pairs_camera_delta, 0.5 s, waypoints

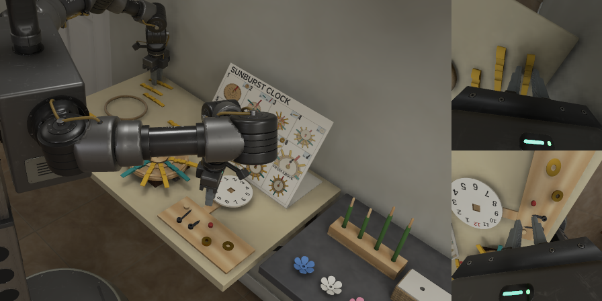R -43 134 1481, -10 77 63, -23 60 -77, 21. L -273 -278 2080, -7 74 67, 55 -53 65, 21. Base. Camera 1138, 10 -77 -63

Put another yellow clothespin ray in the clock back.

R: position x=+0 y=+0 z=+0 | L: position x=-2 y=+2 z=-3 rotation rx=-2.7 ry=-1.1 rz=+1.0 grip=-14
